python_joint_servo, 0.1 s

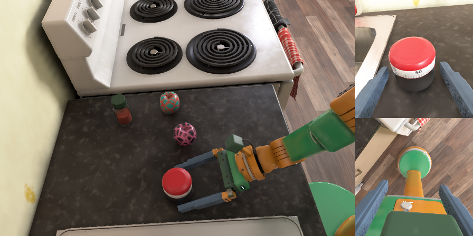R joints 155 0 -99 74 -25 101 -105, 227 28 324, 0 0 -100, 0 -100 0, 80. L joints 10 97 -79 102 -20 -61 -23, 259 582 20, 49 77 -41, 84 -54 0, 80. Torso joints 840. Camera 38 718 580, 52 -35 -78, -63 -78 -8
right.servo_j([2.700, 0.005, -1.725, 1.293, -0.444, 1.758, -1.831])
right.gripper.move(0.080)
left.servo_j([0.172, 1.697, -1.380, 1.787, -0.348, -1.066, -0.409])
left.gripper.move(0.080)
torso.move(0.840)

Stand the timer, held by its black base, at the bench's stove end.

right.servo_j([2.700, 0.004, -1.725, 1.291, -0.444, 1.760, -1.831])
left.servo_j([0.174, 1.690, -1.375, 1.769, -0.345, -1.051, -0.412])
